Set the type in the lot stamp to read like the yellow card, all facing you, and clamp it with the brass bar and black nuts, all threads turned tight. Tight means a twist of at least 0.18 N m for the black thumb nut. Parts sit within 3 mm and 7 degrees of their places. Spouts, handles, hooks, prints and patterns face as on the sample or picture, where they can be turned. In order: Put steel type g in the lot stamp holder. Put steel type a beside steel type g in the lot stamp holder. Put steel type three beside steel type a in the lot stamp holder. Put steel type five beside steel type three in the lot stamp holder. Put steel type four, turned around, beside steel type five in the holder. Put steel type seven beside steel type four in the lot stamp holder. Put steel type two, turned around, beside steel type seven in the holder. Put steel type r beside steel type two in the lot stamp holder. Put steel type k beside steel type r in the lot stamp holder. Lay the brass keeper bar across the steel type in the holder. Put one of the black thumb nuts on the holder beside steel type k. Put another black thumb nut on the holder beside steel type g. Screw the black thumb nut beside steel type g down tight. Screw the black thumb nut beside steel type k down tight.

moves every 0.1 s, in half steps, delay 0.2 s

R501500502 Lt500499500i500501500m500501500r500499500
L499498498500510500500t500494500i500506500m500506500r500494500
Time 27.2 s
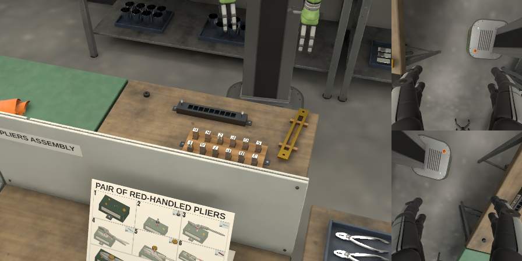C545 R528776684504600497508496400126t518426647i518574647m482574647r482426647e537741757 L608791664495600499515502599126t518574647i518426647m482426647r482574647e635750735

L495496494498526501500t500488500i500512500m500512500r500488500
L491494485498544504500t500489500i500511500m500511500r500489500
L486494475498560504500t500491500i500511500m500511500r500489500
L484492469496572505500t500494500i500511500m500511500r500489500
L486490468495576506500t500495500i500511500m500511500r500489500
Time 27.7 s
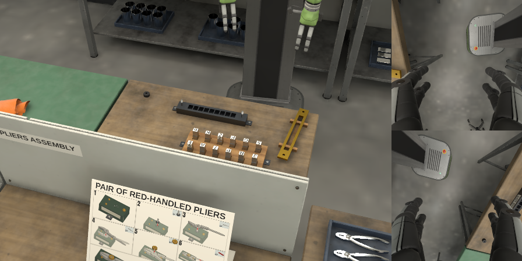C545 R528776684504600497508496400126t518426647i518574647m482574647r482426647e537741757 L606790662493600500537503593107t518562647i518439647m482439647r482561647e634749733

L487490470495576506500t500495500i500511500m500511500r500489500
L488490469492578506500t500493500i500511500m500511500r500489500
L491490472492578506500t500492500i500511500m500511500r500489500
L493490475492578506500t500492500i500511500m500511500r500488500
L496490475491578507500t500491500i500512500m500512500r500488500
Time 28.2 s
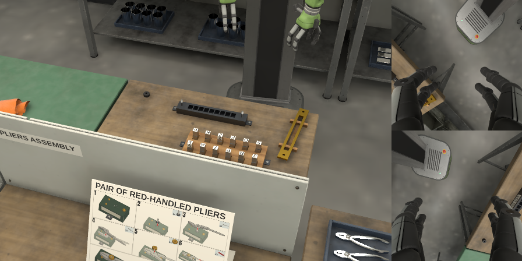C545 R528776683504600497508496400126t518426647i518574647m482574647r482426647e537741757 L602788653488599502588510547080t518551647i518455647m482455647r482545647e631745725

L499490476489578509500t500491500i500512500m500512500r500488500e495496474
L500490477489578509500t500492500i500511500m500511500r500489500e496498475
L504490479489578509500t500489500i500506500m500506500r500494500e496498475
L508490481489578509500t500488500i500504500m500504500r500496500e498494478
L512492483487578510500t500498499i500503499m500503499r500497499e501496482
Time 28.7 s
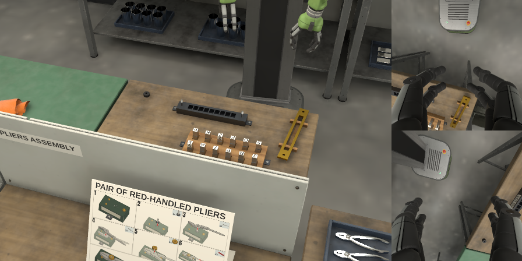C545 R528776683504600497508496400126t518426647i518574647m482574647r482426647e537741757 L601786647483598504596517477050t518538647i518472647m482472647r482527647e630742718

R500498503 L513492485486578508500t500491497i500517495m500517495r500484495e502494483
L516492488485576509500t500496500i500501500m500501500r500499500e503496485
L519490488485576509500i500496501m500496501r500504501e505496486
L521490488483576511500t500499501e505496486
L523490490483574511500e506494488
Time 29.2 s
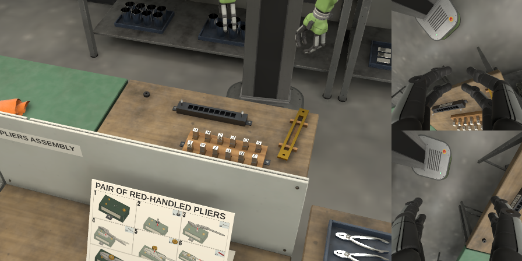C545 R528776684504600497508497400126t518426647i518574647m482574647r482426647e537740757 L604784642478597506556518419029t518526646i518481645m482481645r482519645e630741712

L525490490483574511500e506494488
L527492492483570511500e506492488
L525494493485564509500e505494491
L518502497486550508500e505498494
L512516499491534505500
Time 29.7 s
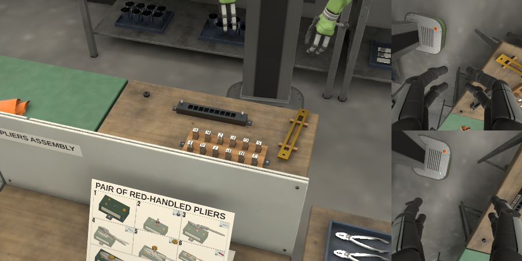C545 R528776684504600497508497400126t518426647i518574647m482574647r482426647e537740757 L611782639473596508493507400034t518525646i518475646m482475646r482525646e631739709

L506522501494518502500
L501520502
L500516503
L500510503
hold
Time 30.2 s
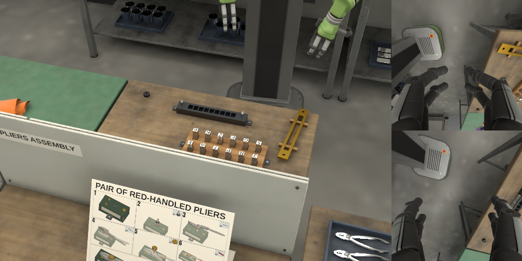C545 R528776684504600497508497400126t518426647i518574647m482574647r482426647e537740757 L613786638471595509471500404034t518525646i518475646m482475646r482525646e632741709

L500500500
hold
hold
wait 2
L501498504
L501498504
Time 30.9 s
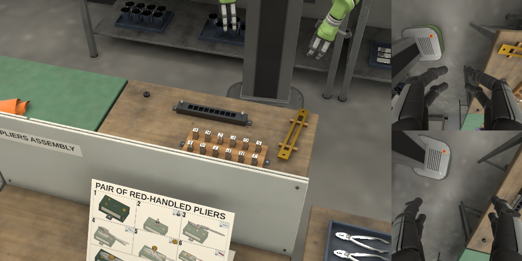C545 R528776684504600497508497400126t518426647i518574647m482574647r482426647e537740757 L612787638471595508472500404034t518525646i518475646m482475646r482525646e632741708

L501498504
hold
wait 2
B504498500
B511495500
B519491499
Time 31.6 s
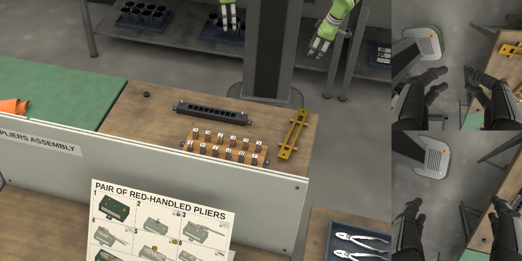C545 R528776684504600497508497400126t518426647i518574647m482574647r482426647e537740757 L613787639471595508472500404034t518525646i518475646m482475646r482525646e632741709

B526488499
B533485499
B540483499
B545480498
B550478498
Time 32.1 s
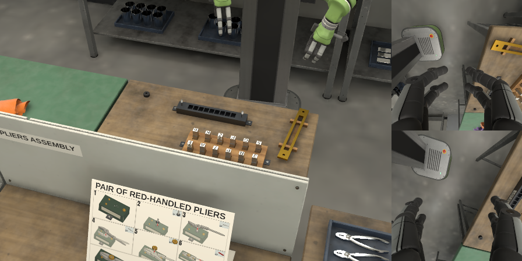C545 R522776675504600496508496400126t518426647i518574647m482574647r482426647e530740747 L606786630471595508471500404034t518525646i518475646m482475646r482525646e625741699

B553476498
B556475498
B559473498
B561472498
B562472498
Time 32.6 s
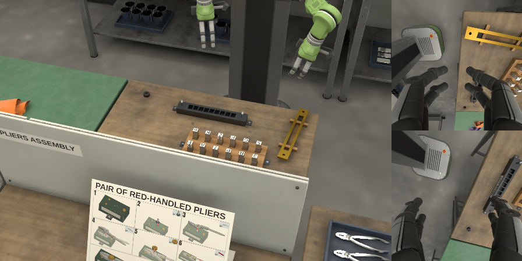C545 R502776649504600497507496400126t518426647i518574647m482574647r482426647e509740719 L586787603471595509471500404034t518525646i518475646m482475646r482525646e604741670

B561473497
B559474497
R502498503 B557475498
B553476499
B548478498
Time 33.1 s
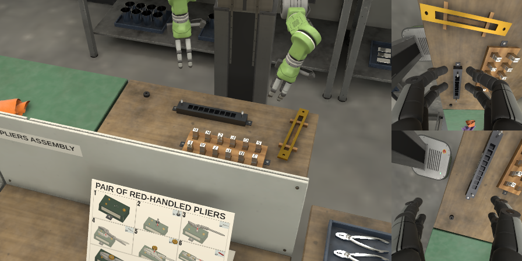C545 R482776623504600497506497400126t518426647i518574647m482574647r482426647e492740697 L565787577472596509470500405034t518525646i518475646m482475646r482525646e586741647

B544480498
B538483499
B532485499
B525489499
B518492499
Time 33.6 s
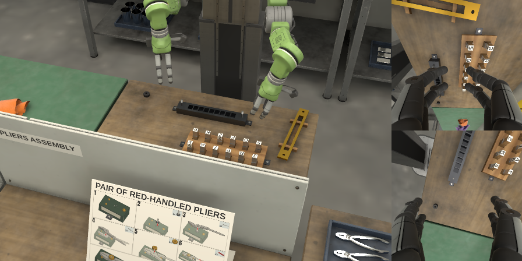C545 R464776600504600497506497400126t518426647i518574647m482574647r482426647e474740673 L547787553472596509469500405034t518525646i518475646m482475646r482525646e568741623

B510496500
hold
hold
hold
hold
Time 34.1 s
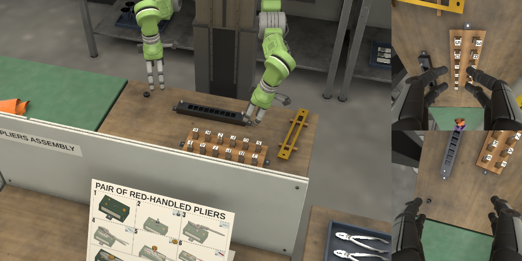C545 R459776595504600497505497400126t518426647i518574647m482574647r482426647e470740668 L542787548472596509469500405034t518525646i518475646m482475646r482525646e564741618

hold
hold
hold
hold
hold
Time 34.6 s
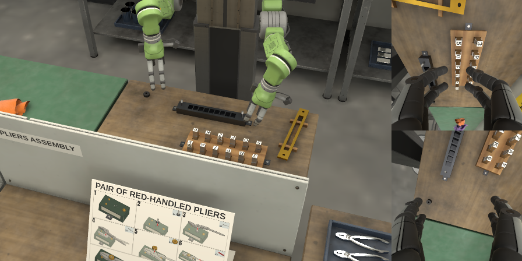C545 R460776595504600497505497400126t518426647i518574647m482574647r482426647e470740668 L543787548472595509469500405034t518525646i518475646m482475646r482525646e564741618

hold
R501506502e499508498 L501506502e499508498
R500522500e499522498 L500522500e499522498
R498538501e500538500 L498538501e500538500
R498550501e500548500 L498548501e500548500
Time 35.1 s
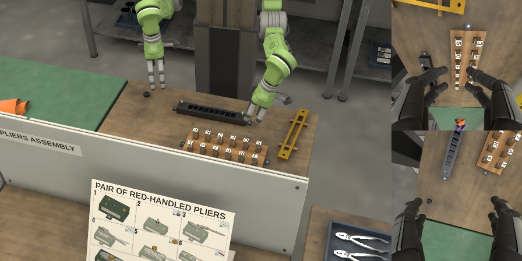C545 R460776595504600497505496400126t518426647i518574647m482574647r482426647e470741668 L543787548472595509469500405034t518525646i518475646m482475646r482525646e564742618

R500554503e500554500 L500554503e500552500
R501550502e500552500 L501552502e500550500
R501542502e500546500 L500544503e500546500
R500532503e500534500 L500530503e500538497
hold
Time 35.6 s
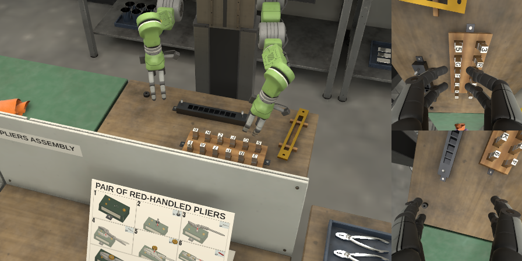C545 R460789595504600497505496400126t518426647i518574647m482574647r482426647e470753668 L543800548472595509469500405034t518525646i518475646m482475646r482525646e564754618

hold
R501498502
Re500502500 Le500502497
hold
L501502502
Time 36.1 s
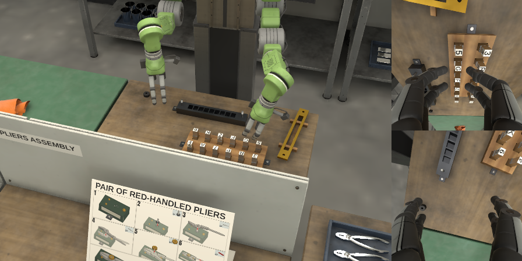C545 R460793595504600497505497400126t518426647i518574647m482574647r482426647e470757668 L543804548472595509469500405034t518525646i518475646m482475646r482525646e564759618

L502516499
L503528498
L503532498
L502526499
L502520499
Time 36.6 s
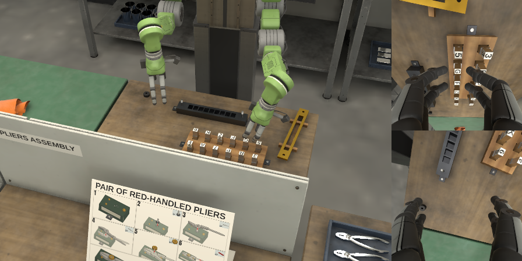C545 R460793595504600497505497400126t518426647i518574647m482574647r482426647e470757668 L543807547472595509469500405034t518525646i518475646m482475646r482525646e564760617

L503516500
L501510502
L501506502
hold
hold
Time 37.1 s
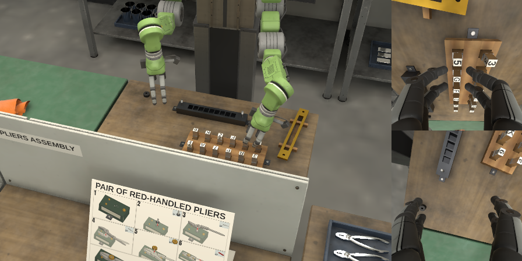C545 R460793595504600497505497400126t518426647i518574647m482574647r482426647e470758668 L543813547472595509469500405034t518525646i518475646m482475646r482525646e564763617

hold
L498514501
L498530501
L500538500
L500532500
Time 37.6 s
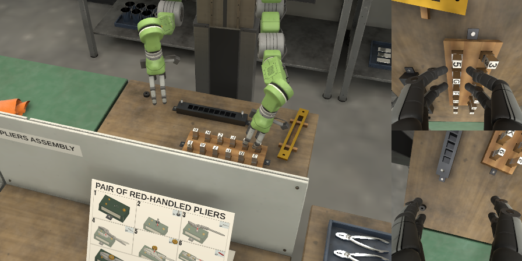C545 R460793595504600497505497400126t518426647i518574647m482574647r482426647e470757668 L543815547472595509469500405034t518525646i518475646m482475646r482525646e564764617

L501520502
hold
hold
hold
Lm500509500r500491500
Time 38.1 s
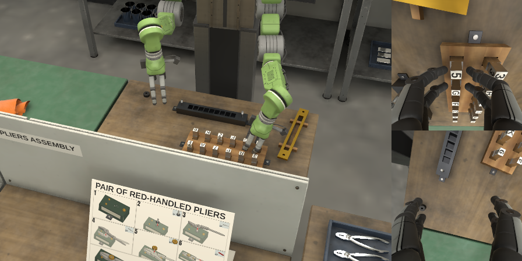C545 R460793595504600497505497400126t518426647i518574647m482574647r482426647e470757668 L543821546472595509469500405034t518525646i518475646m482475646r482525646e564766617

Lm500510501r500490501
Lm500511500r500489500
Lm500508500r500492500
Lm500507499
Lm500510498r500494499
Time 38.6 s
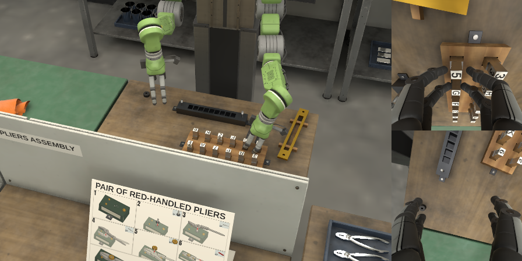C545 R460793595504600497505497400126t518426647i518574647m482574647r482426647e470758668 L543821546472595509469500405034t518525646i518475646m482484647r482515647e564766617

Lm500514496r500491497
Lm500516495r500488496
Lm500517493r500484494
Lr500482492
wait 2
L500470503
L496440508
L480420523
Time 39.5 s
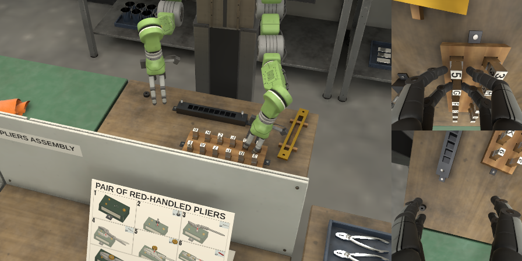C545 R460793595504600497505497400126t518426647i518574647m482574647r482426647e470758668 L543821546472595509469500405034t518525646i518475646m482487648r482515648e564766617

L460422543
L442446562
L430474577
L424490584
L424494584
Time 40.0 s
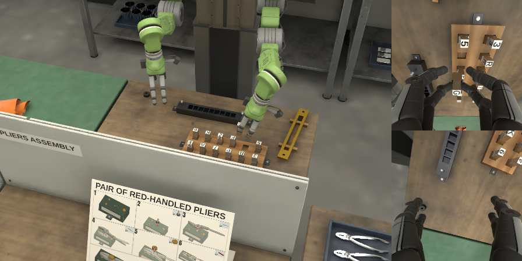C545 R460793595504600497505497400126t518426647i518574647m482574647r482426647e470757668 L536805554472596508469499405034t518525646i518475646m482487648r482514648e563761624

L424496584
L422496583e512510541
L424496584e513508533
L424494584e514508525
L424494584e512512516
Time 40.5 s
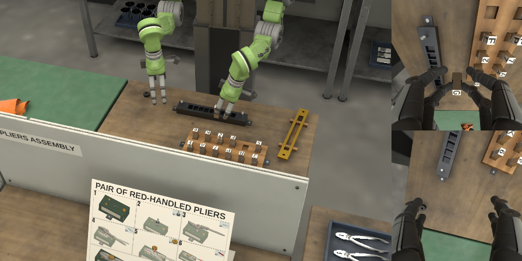C545 R460793595504600497505497400126t518426647i518574647m482574647r482426647e470757668 L516803576472596508469500405034t518525646i518475646m482487648r482514648e565765637

L424498582
L437514572
L448530558
L468536537
L485532519
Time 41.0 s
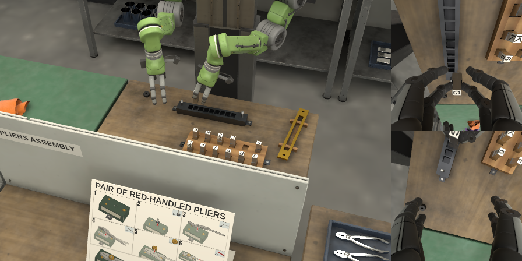C545 R460793595504600497505496400126t518426647i518574647m482574647r482426647e470758668 L498804597473596508469500405034t518525646i518475646m482487648r482514648e568768641

L495524506
L498520504
L500512503
L501506502
L501502502
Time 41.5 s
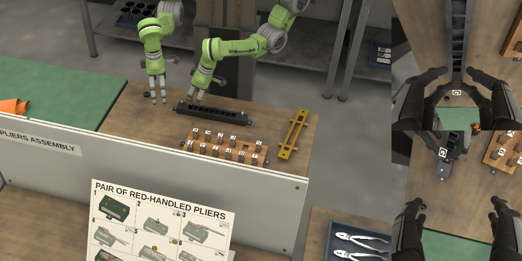C545 R460793595504600497505496400126t518426647i518574647m482574647r482426647e470758668 L493811602472596509469500405034t518525646i518475646m482487648r482514648e569772642

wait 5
L500498500
hold
hold
hold
L502506499503500500500
L500514497504500502500
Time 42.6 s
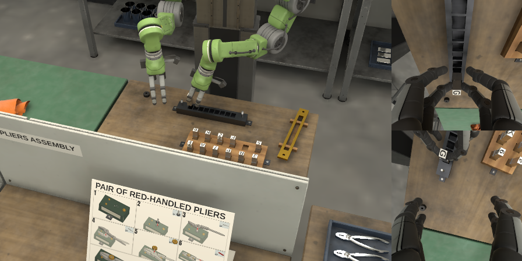C545 R460793595504600497505496400126t518426647i518574647m482574647r482426647e470758668 L493812602472596509469500405034t518525646i518475646m482487648r482514648e569772642

L502516499
L503512500
L501508502
L501508502
L501508502
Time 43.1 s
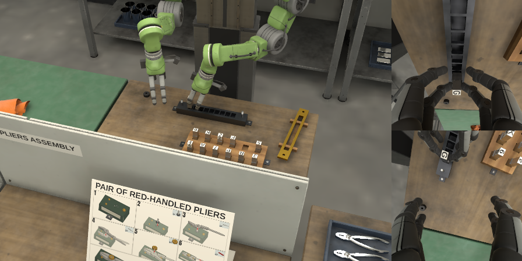C545 R460793595504600497505496400126t518426647i518574647m482574647r482426647e470758668 L493816601471595511469502405034t518525646i518475646m482487648r482514648e569773642

L501508502
L500510500
L500512500
L500512500
L501510502500500500500
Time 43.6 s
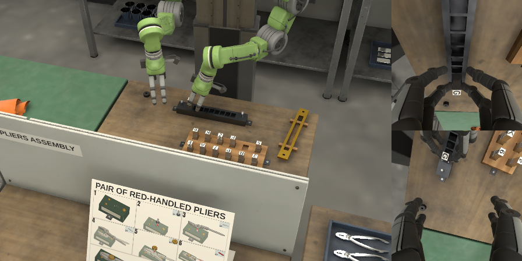C545 R460793595504600497505496400126t518426647i518574647m482574647r482426647e470758668 L493818601471595511469502405034t518525646i518475646m482487648r482514648e569774642

L501506502
hold
L500500500
hold
Lm500490500r500509500
Lm500490499r500511500
Lr500511499
L501500502m500491500r500508500
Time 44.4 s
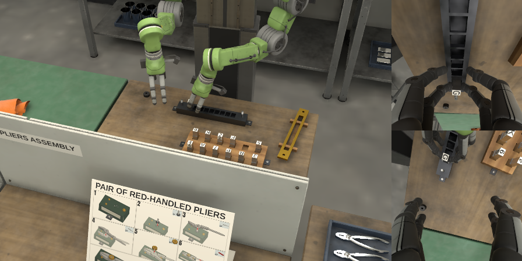C545 R460793595504600497505496400126t518426647i518574647m482574647r482426647e470758668 L493820601471595511469502405034t518525646i518475646m482483648r482517647e569775642

Lm500496500r500502500
Lm500499500
hold
Lr500499500
hold
Lm500501499
